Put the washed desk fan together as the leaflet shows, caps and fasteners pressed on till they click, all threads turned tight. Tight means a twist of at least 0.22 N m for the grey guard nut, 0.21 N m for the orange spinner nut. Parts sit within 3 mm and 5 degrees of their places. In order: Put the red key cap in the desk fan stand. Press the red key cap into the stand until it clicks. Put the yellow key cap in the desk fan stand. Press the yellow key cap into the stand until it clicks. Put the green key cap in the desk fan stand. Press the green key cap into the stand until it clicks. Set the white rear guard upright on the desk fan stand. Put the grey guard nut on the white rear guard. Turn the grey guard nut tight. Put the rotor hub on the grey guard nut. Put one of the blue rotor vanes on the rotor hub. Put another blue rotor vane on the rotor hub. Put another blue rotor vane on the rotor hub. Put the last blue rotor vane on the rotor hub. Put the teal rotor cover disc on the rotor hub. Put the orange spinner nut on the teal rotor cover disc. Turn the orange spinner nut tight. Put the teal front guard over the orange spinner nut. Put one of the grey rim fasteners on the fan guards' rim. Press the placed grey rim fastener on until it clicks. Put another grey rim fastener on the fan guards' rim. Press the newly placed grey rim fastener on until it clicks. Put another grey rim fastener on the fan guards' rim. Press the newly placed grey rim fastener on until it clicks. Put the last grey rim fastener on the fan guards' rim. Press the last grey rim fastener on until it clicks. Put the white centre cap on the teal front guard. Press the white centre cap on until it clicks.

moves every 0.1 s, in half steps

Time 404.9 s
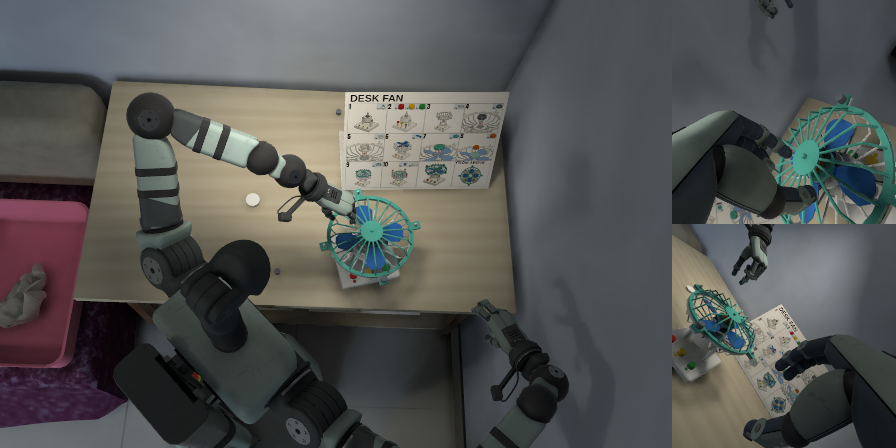C569 R599815320484592536463461584052t513507605i520572605m506572605r492534555e570786234 L521826385518598495405518525020t512483605i513437606m506463562r492466555e428757405

L415470600495516481500
L414472602494516480500
L415476603494514482500e401596507
L418478602495514485500e428598507
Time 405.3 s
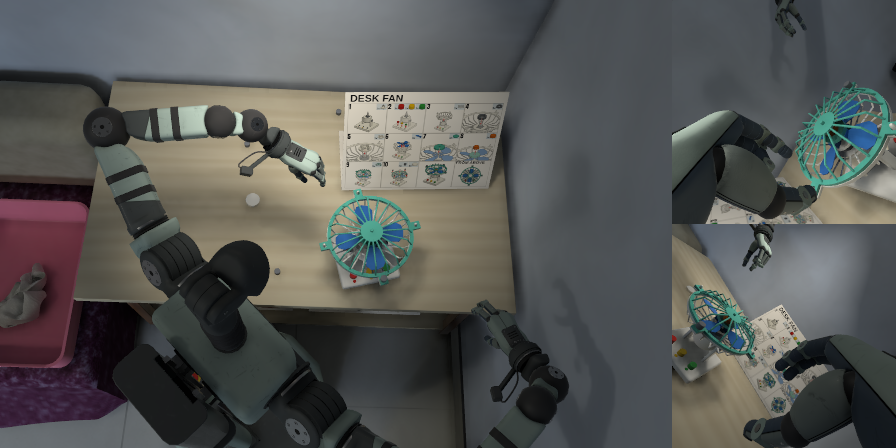C569 R599815320485592536463461584052t513507605i520572605m506572605r492534555e570786234 L504820405531594488412533534020t512483605i513438606m506463562r492466555e401776408

L428482590496510488500e454576502
L444486569495506492500e475544499
L462488542498504496500e491520499
L482494517e499506502
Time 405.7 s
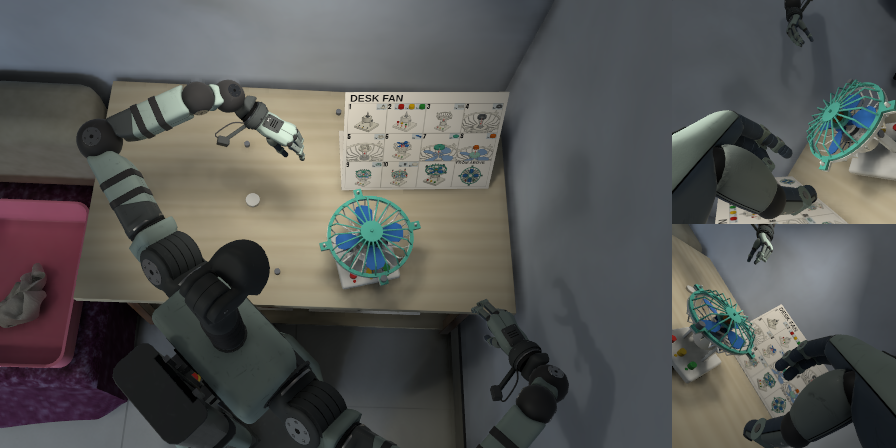C569 R599815320485592536463461584052t513507605i520572605m506572605r492534555e570786234 L494817418536592484416540537020t512483605i513438606m506463562r492466555e394788408

hold
hold
hold
hold
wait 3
